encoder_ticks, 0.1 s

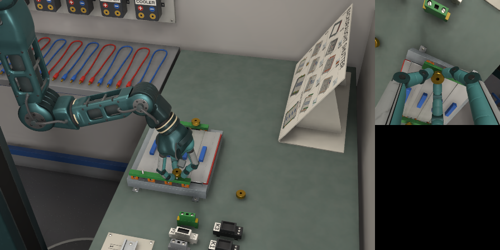R joints 13 -5 111 -10 -67 -166, 401 -92 78, 0 0 -100, -89 45 0, 20, tips 0 -18 152, 16 9 152, -16 9 151. Torso joints 829. Base. Camera 329 -986 1022, 9 75 -66, 99 -15 -4
2197,1987,3314,1939,1288,163,20,0,-18,152,16,9,152,-16,9,151,829,0,0,2048

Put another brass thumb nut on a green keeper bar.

2197,1983,3316,1938,1290,164,5,0,-8,148,4,0,145,-5,1,145,829,0,0,2048
